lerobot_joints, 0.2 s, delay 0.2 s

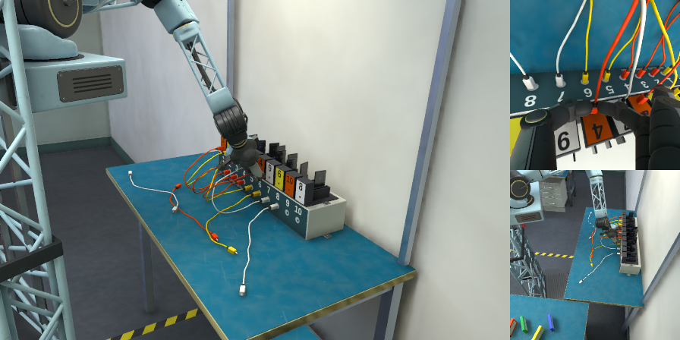R joints -25 79 -35 112 -30 -53 -14, 731 -30 935, 58 12 -81, 23 92 30, 6, tips 0 -16 158, 30 107 171, 0 13 160, -30 95 176. Torso joints 843. Camera -370 -868 1493, 74 56 -37, 61 -79 4
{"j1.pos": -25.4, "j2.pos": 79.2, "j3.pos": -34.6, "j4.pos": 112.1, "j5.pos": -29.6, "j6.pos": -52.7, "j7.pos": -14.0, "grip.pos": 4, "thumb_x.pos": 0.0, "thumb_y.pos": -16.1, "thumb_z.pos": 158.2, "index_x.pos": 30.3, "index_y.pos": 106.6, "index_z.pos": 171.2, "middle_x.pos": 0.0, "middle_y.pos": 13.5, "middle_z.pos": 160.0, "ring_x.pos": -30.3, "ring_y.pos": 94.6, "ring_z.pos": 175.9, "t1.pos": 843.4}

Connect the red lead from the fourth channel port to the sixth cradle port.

{"j1.pos": -24.8, "j2.pos": 79.7, "j3.pos": -35.2, "j4.pos": 109.6, "j5.pos": -31.7, "j6.pos": -51.9, "j7.pos": -12.8, "grip.pos": 0, "thumb_x.pos": 0.0, "thumb_y.pos": 0.2, "thumb_z.pos": 147.6, "index_x.pos": 30.3, "index_y.pos": 108.4, "index_z.pos": 169.9, "middle_x.pos": 0.0, "middle_y.pos": -10.1, "middle_z.pos": 146.3, "ring_x.pos": -30.3, "ring_y.pos": 95.7, "ring_z.pos": 175.9, "t1.pos": 843.8}
